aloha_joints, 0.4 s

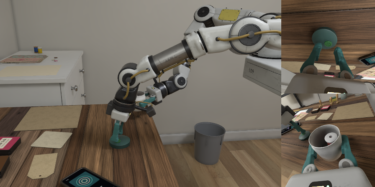R joints 53 79 38 107 -53 -43 155, 559 -192 70, 89 36 -27, 38 -93 0, 61. L joints -20 83 -11 35 14 49 -6, 645 5 42, 21 -7 -97, 32 95 0, 32. Torso joints 649. Camera 658 674 409, -12 -94 -33, -99 12 1
[-0.346, 1.454, -0.187, 0.611, 0.241, 0.862, -0.113, 0.44, 0.932, 1.379, 0.662, 1.867, -0.920, -0.758, 2.711, 0.85, 0.649]

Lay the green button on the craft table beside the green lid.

[-0.346, 1.504, -0.191, 0.549, 0.239, 0.873, -0.091, 0.35, 0.932, 1.378, 0.662, 1.867, -0.920, -0.758, 2.711, 0.72, 0.649]
